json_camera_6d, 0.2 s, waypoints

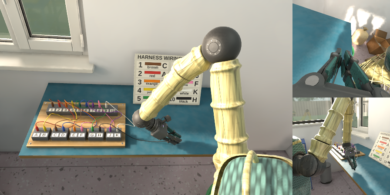R 150 212 1077, 74 50 44, -1 67 -74, 11. Base. Camera 931, 10 -72 -69
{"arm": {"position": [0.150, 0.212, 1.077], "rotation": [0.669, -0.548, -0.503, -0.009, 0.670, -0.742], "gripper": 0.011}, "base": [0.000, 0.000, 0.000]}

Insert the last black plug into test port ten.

{"arm": {"position": [0.129, 0.189, 1.053], "rotation": [0.712, -0.569, -0.412, 0.060, 0.633, -0.771], "gripper": 0.000}, "base": [0.000, 0.000, 0.000]}
